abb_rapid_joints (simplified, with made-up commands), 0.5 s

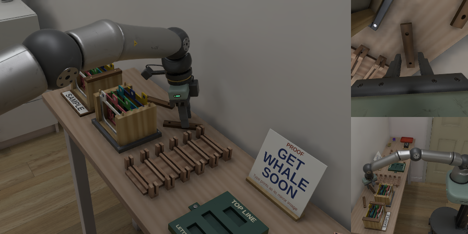R joints -7 75 23 37 -34 67 70, 772 144 29, 12 -13 -98, 70 71 0, 36. Torso joints 524. Camera 253 -512 612, 49 66 -57, 82 -58 2
MoveAbsJ [-6.8,75.2,22.7,37.3,-33.5,66.6,69.6], v10, fine, tool0;
g_MoveTo 35.5;
Set_torso [524.1];

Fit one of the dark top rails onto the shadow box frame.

MoveAbsJ [-7.0,76.5,22.3,36.9,-33.5,65.5,69.8], v40, fine, tool0;
